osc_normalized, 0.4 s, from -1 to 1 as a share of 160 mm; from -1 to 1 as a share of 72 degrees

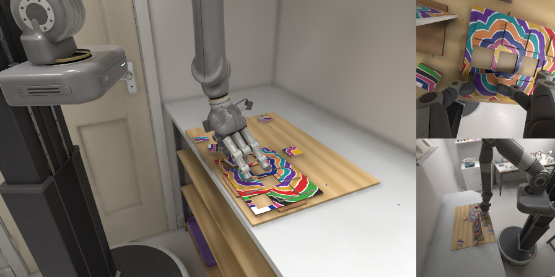R 470 43 905, 21 -2 -98, 52 -84 14, 39, tips 0 -32 158, 30 112 168, 0 31 160, -30 109 169. Base. Camera 444 -673 1369, -6 87 -48, 100 5 -4

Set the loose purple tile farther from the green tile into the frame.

[-0.073, 0.036, -0.043, -0.004, 0.000, -0.111, 0.68, 0.000, 0.000, 0.000, 0.000, 0.000, 0.000, 0.000, 0.000, 0.000, 0.000, 0.000, 0.000, 0.000, 0.000, 0.000]
